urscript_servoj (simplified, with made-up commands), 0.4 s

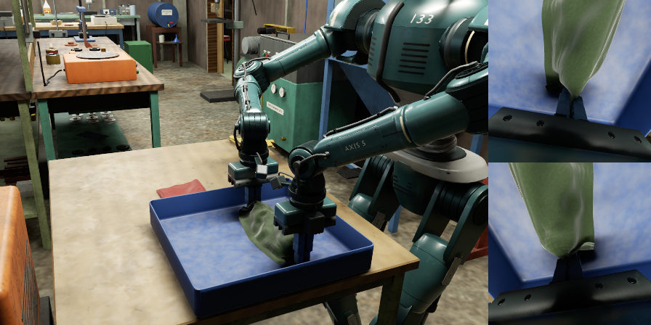R joints 61 25 -86 91 64 -83 -20, 434 -79 18, -1 0 -100, 100 -5 -1, 3. L joints 85 31 -118 95 82 -60 -28, 444 148 19, 1 1 -100, -100 8 -1, 4. Torso joints 437. Base. Camera 891 757 518, -43 -83 -37, -89 45 2
right: servoj([1.0675, 0.4438, -1.4956, 1.5944, 1.1253, -1.4474, -0.3555])
right: rq_move(247)
left: servoj([1.4881, 0.5466, -2.0637, 1.6552, 1.4299, -1.0495, -0.4884])
left: rq_move(247)
set_torso([0.437])
set_base([0.000, 0.000, 0.0000])

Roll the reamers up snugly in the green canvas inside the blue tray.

right: servoj([1.0866, 0.4058, -1.4777, 1.4718, 1.1477, -1.4344, -0.4418])
right: rq_move(243)
left: servoj([1.4702, 0.5045, -2.0303, 1.5284, 1.4811, -1.0633, -0.5832])
left: rq_move(244)
set_base([0.000, 0.000, 0.0001])
